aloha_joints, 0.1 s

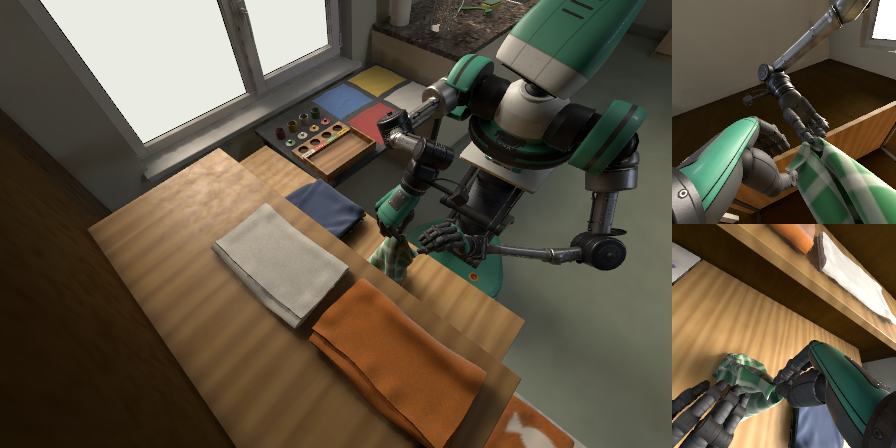R joints 92 12 -54 74 44 -107 58, 610 -47 312, -14 4 -99, 96 -25 -15, 0, tips 14 40 125, 22 49 125, 5 51 126, -13 47 122, -28 48 109. L joints 38 33 -54 104 -107 -41 133, 577 12 281, 92 -40 4, 7 6 -100, 31, tips 15 -24 124, 21 -70 125, 4 -71 125, -13 -70 121, -27 -72 109. Torso joints 224. Base. Camera 994 158 949, -39 -43 -81, -69 72 -6
[0.670, 0.571, -0.947, 1.812, -1.859, -0.716, 2.327, 0.33, 0.015, -0.024, 0.124, 0.021, -0.070, 0.125, 0.004, -0.071, 0.125, -0.013, -0.070, 0.121, -0.027, -0.072, 0.109, 1.601, 0.218, -0.949, 1.289, 0.773, -1.870, 1.007, 0.00, 0.014, 0.040, 0.125, 0.022, 0.049, 0.125, 0.005, 0.051, 0.126, -0.013, 0.047, 0.122, -0.028, 0.048, 0.109, 0.224, 0.000, 0.000, 0.000]

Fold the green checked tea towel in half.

[0.670, 0.570, -0.947, 1.811, -1.859, -0.716, 2.327, 0.32, 0.015, -0.024, 0.124, 0.021, -0.070, 0.125, 0.004, -0.070, 0.125, -0.013, -0.070, 0.121, -0.027, -0.073, 0.109, 1.601, 0.218, -0.949, 1.289, 0.773, -1.870, 1.007, 0.00, 0.021, 0.085, 0.097, 0.018, 0.024, 0.111, 0.005, 0.036, 0.117, -0.013, 0.047, 0.122, -0.028, 0.049, 0.109, 0.224, 0.000, 0.000, 0.000]
